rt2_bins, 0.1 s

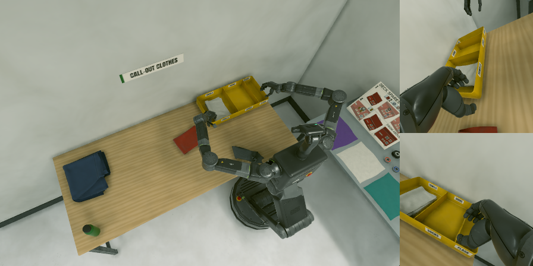R 590 -188 213, 13 32 -94, 98 9 17, 44, tips 15 17 124, 21 76 125, 4 76 126, -13 76 121, -27 78 109. L 571 270 145, 0 -14 -99, -51 85 -12, 55, tips 15 -12 124, 21 -82 125, 4 -82 125, -13 -82 121, -28 -84 109. Base. Camera -196 828 1736, 40 -24 -88, -45 -89 4

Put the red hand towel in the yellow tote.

0 128 128 128 128 128 128 139 128 128 128 128 128 128 128 128 128 128 128 128 128 128 128 125 130 126 131 126 115 107 128 128 128 128 128 128 128 128 128 128 128 128 128 128 128 128 128 128
